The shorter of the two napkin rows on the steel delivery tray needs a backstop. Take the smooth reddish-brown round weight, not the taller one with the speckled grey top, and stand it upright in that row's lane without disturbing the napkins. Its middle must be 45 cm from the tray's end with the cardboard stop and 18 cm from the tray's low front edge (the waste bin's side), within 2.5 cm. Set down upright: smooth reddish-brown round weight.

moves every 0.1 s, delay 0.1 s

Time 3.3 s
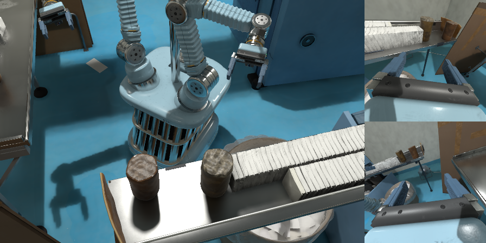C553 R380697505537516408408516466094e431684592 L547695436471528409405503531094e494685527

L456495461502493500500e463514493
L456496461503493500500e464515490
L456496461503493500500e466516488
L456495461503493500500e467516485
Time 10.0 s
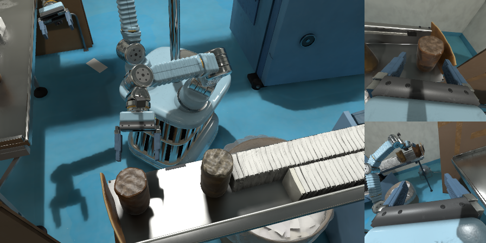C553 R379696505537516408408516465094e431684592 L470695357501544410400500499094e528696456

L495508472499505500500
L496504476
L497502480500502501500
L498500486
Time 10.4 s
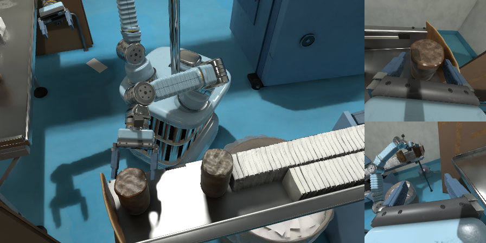C553 R380696505537516408408516466094e431684592 L468699346496544410400500504094e525700450

L500499491
L500498495
L501498497
hold
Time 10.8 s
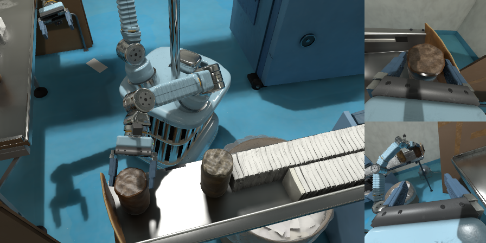C553 R380696505537516408408516465094e431684592 L467699343495544410400500505094e523702448

hold
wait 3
L500498501
L499498501
hold
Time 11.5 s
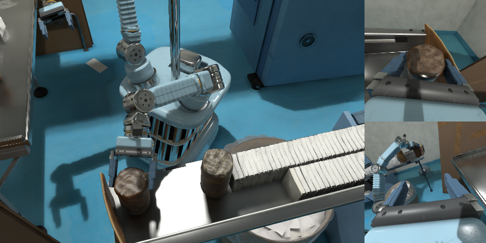C553 R380696505537516408408516465094e431684592 L467699342495544410400500505094e522702448

hold
hold
L501498501500500500460
L501498501500500500460
L501498501500500500460
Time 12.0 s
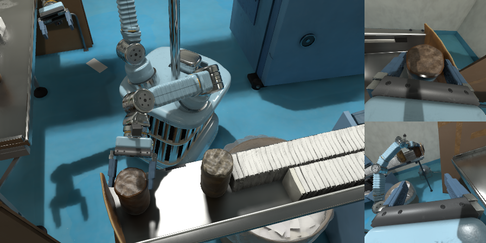C553 R380696505537516408408516465094e431684592 L467699342495544410400500505094e522702448

L501498501500500500490
L501498501500500500490
L501498501500500500490
hold
L503497501500501502500
L505496501500501505500
L509495500500500509500
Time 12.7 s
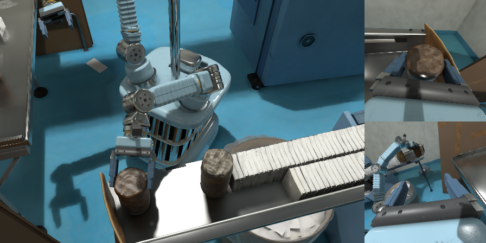C553 R379696505537516408408516465094e431684592 L467699342494544410400499506088e524702448

L512494500500499512500
L514493500501499515500
L517493500501500517500e524499503
L519494500501500519500
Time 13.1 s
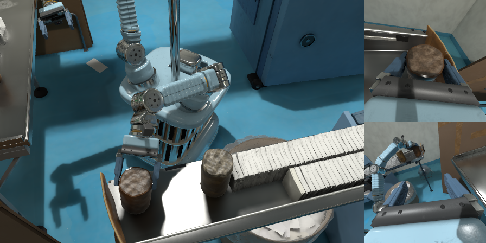C553 R379696505537516408408516465094e431684592 L471698342489543411401486506088e528701449

L520495500501500520500
L521497500501499520500
L520498500501499519500
L518499500502499518500
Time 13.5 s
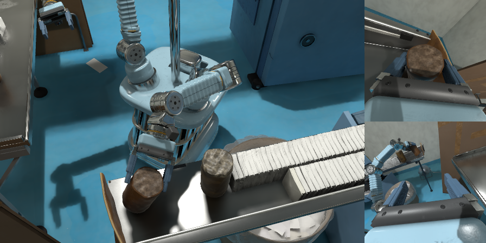C553 R380696505537516408408516465094e431684592 L479697342476539411410457506088e541700454

L516500500502500516500
L514500500501500513500
L511499501500500511500
L508493501500500508500
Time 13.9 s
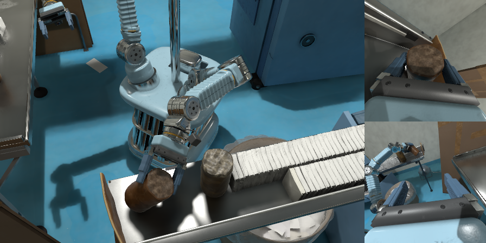C553 R380696505537516408408516465094e431684592 L484697341468535412420440505088e547699456

L506484501500499506500
L504471502500499504500
L502458504499499504500
L504450507
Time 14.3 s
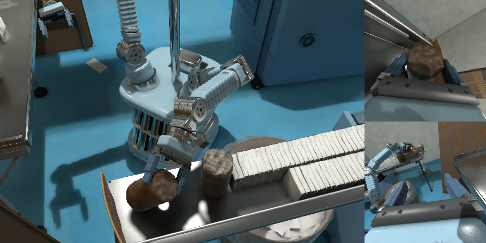C553 R380696505537516408408516465094e431684592 L487693341467535412425434503087e547700456

L508446510498499503500
L516445517498498503500
L523445523498497503500
L530450528498496502500
